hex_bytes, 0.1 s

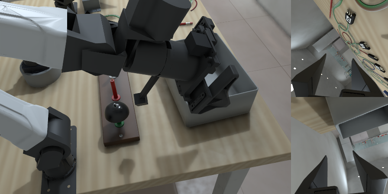R 108 356 333, 87 45 21, -17 -13 98, 75. L -111 388 890, 95 32 3, -24 64 73, 75. Camera 498, -5 75 66, 100 7 0

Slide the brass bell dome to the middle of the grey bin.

7CF8628387E78D6806076800800800800800800000
